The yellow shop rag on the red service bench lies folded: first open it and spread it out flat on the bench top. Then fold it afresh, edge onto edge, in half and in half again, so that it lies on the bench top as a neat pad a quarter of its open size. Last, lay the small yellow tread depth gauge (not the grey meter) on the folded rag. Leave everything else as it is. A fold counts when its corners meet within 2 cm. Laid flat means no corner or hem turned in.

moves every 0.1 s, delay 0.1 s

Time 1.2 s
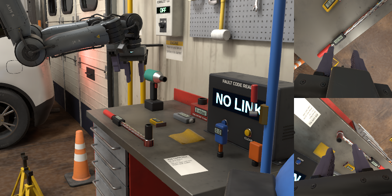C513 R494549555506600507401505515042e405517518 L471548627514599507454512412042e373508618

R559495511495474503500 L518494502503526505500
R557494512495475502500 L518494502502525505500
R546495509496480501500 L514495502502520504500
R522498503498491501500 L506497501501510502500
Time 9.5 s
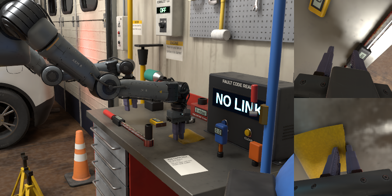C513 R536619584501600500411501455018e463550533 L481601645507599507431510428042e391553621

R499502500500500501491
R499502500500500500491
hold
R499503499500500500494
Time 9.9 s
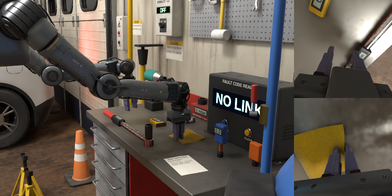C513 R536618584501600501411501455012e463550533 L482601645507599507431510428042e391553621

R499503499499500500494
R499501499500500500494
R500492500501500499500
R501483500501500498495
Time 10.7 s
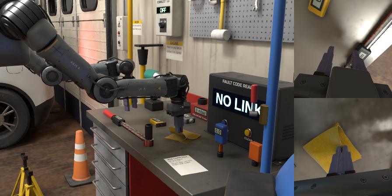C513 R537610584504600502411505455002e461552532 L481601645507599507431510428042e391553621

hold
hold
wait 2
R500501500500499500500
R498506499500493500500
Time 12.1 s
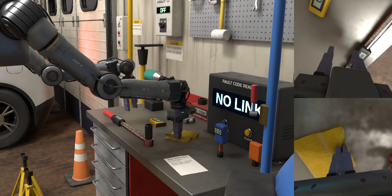C513 R535617583500600500431500427002e464549532 L482601645507599507431510428042e391553621

R499502499500500500500
R500500500
hold
R499501500
hold
R500500500
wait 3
R500500500500500500530
hold
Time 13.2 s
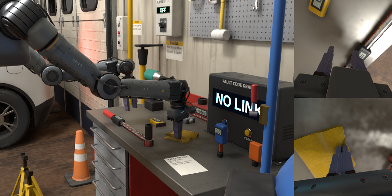C513 R535616583500600500431500427002e464549532 L481601645507599507431510428042e391553621

hold
hold
R500500500
hold
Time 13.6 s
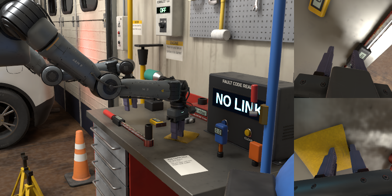C513 R535616583500600500431500427032e464549532 L481601645507599507431510428042e391553621

hold
R500497500
R499492500500500500510
R499485500
R500478500
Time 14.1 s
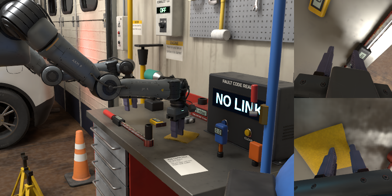C513 R534614583500600500431500427032e464549532 L481601645507599507431510428042e391553621

R500481500
R500491500
hold
hold
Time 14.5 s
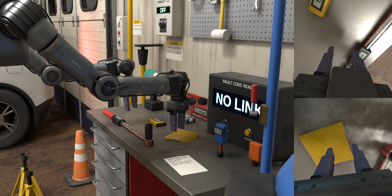C513 R535608583500600500431500427042e463550533 L481601645507599507431510428042e391553621

hold
hold
R499507500501494500500
R499515500501488499500
R499522500501491499500
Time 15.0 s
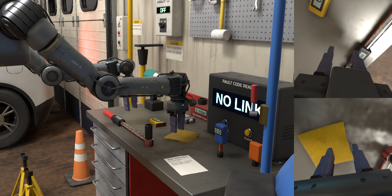C513 R534609583500600501434501425042e463550533 L481601645507599507431510428042e391553621

R500525500
R500516500
R500505500
hold
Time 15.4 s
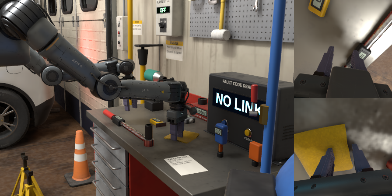C513 R534618583501600501440502420042e464549531 L481601645507599507431510428042e391553621

R500500500
hold
R500502500
R500504500
R500504500
R500504500
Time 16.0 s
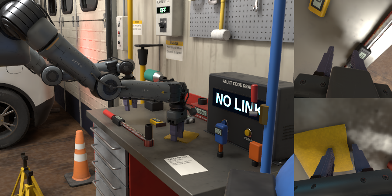C513 R534619583501600502440502420042e465549531 L481601645507599507431510428042e391553621

R500505500
R499500500
hold
hold
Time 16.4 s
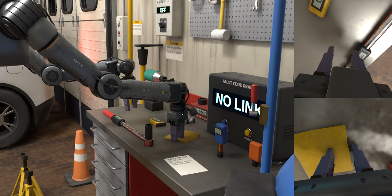C513 R535619584501600502440502420042e465549531 L482601645507599507431510428042e391553621

hold
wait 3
R499501500500500500460
R499502500500500500460
R500502499500500500460
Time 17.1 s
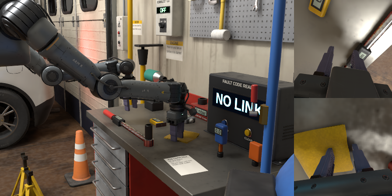C513 R534619584501600502440502420042e465549531 L481601645507599507431510428042e391553621

R500501499500500500463
R499502499
hold
hold
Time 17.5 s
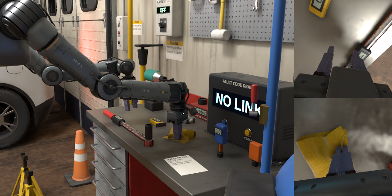C513 R535619583502600502440503420003e464549531 L482601645507599507431510428042e391553621

hold
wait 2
R499493501
R499483502501499500500
R501478502502499499500
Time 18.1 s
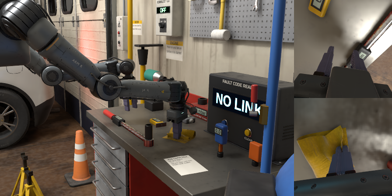C513 R534616584501600502440503420003e464550531 L481601645507599507431510428042e391553621

R502479501501500499500
R502487501
R501495501
hold
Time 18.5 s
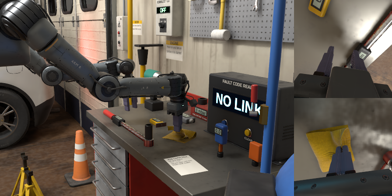C513 R535609584503600504441504420003e463550532 L481601645507599507431510428042e391553621

hold
R496516502498501501500
R494529503496501503500
R496521501
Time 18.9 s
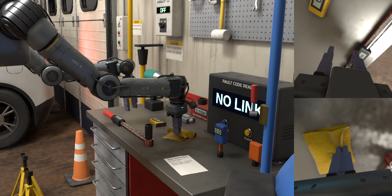C513 R534614585501600501440501420003e464550532 L481601645507599507431510428042e391553621

hold
hold
hold
hold
R500500500500500500540
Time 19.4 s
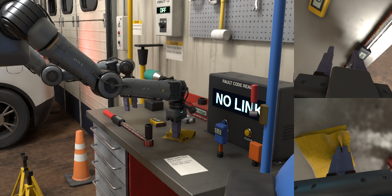C513 R533617585500600500440500420003e465548532 L481601645507599507431510428042e391553621

hold
hold
hold
hold
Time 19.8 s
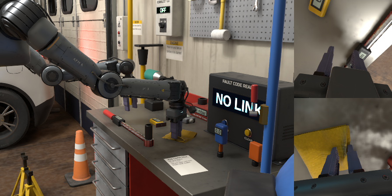C513 R533617585500600500440500420030e465548532 L481601645507599507431510428042e391553621

hold
R500498500
R500493500
R500487500
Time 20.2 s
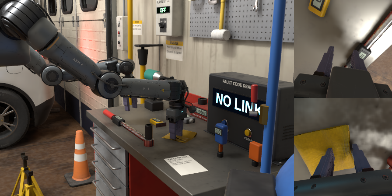C513 R533617585500600500440500420043e465548532 L481601645507599507431510428042e391553621

R500481500
R500480500
R500489500
R500497500
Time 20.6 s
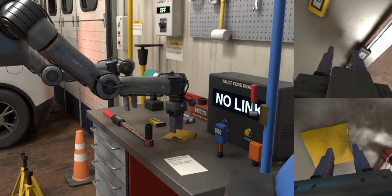C513 R533609585500600500440500420043e464549533 L481601645507599507431510428042e391553621

hold
hold
R502516497501500499500
R504530494502501498500
R502526494502501499500
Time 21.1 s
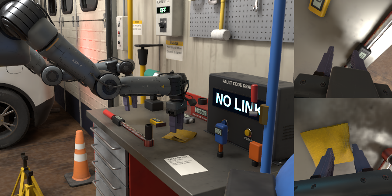C513 R534611585501600501440501420043e464549532 L481601645507599508431510428042e391553621

R501512498
R500505501
R500503501
R500502500
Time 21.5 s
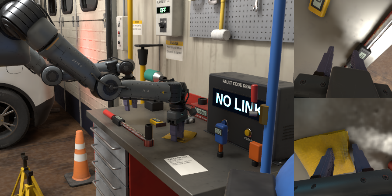C513 R534618583501600503439503421043e465549530 L481601645507599507431510428042e391553621

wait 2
R500501500500500500460
R500501500500500500460
R500501500500500500460
hold
R499501499500500500461
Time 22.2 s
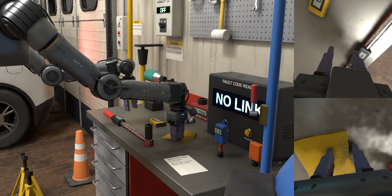C513 R535619583502600503439503421039e465549530 L481601645507599507431510428042e391553621

hold
hold
hold
hold
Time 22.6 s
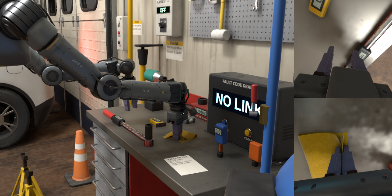C513 R535619583502600503439504421007e465550530 L482601645507599507431510428042e391553621

hold
R499493501
R500483502500500500500
R501477502501500499500
R502478502
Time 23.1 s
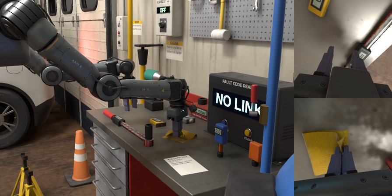C513 R535614584502600503439504421007e464550531 L481601645507599507431510428042e391553621

R501487501
hold
hold
hold
hold
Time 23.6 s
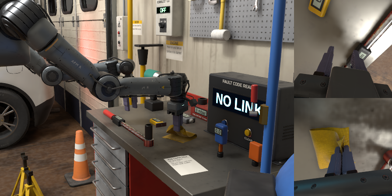C513 R535609584503600504439505421007e463550532 L481601645507599507431510428042e391553621

R497480505501492499500
R494460510502484499500
R492455514502481499500
R490458515501481499500
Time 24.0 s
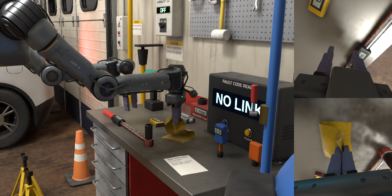C513 R533598587503600506453507412007e462550535 L481601645507599507431510428042e391553621

R489465515502482499500
R489472515503482499500
R488476516504482499500
R487479517504482498500
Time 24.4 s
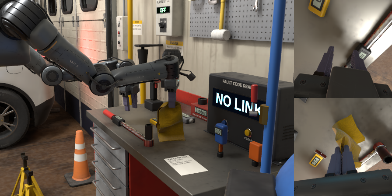C513 R529583594503599511479512403007e458546545 L481601645507599507431510428042e391553621

R487481518504482498500
R486481518504482498500e487496516
R486481518504482498500e485499514
R485482519504482498500e487498513
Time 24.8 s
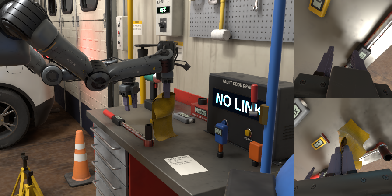C513 R523574602502598519507518402007e453544553 L481601645507599507431510428042e391553621

R485482519504482498500e488496513
R485481519504482498500e488497511
R485482519504482498500e489498509
R486484517504483498500e490499507
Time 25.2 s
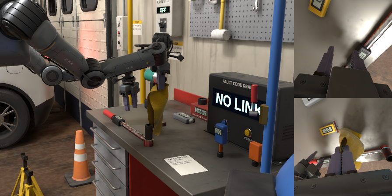C513 R516566610499597525534523409007e447543559 L481601645507599507431510428042e391553621

R491490511503489499500e494500504
hold
R500500500
hold
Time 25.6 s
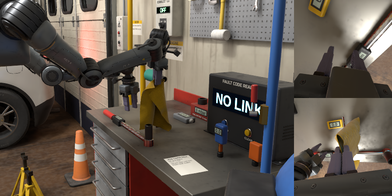C513 R513562614497596528546526415007e444542561 L481601645507599507431510428042e391553621

hold
hold
hold
hold
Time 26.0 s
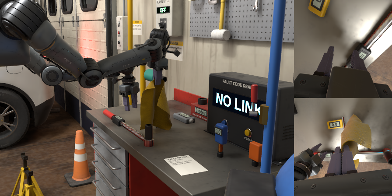C513 R513562614497596528546526415007e444542561 L481601645507599507431510428042e391553621

hold
hold
hold
hold
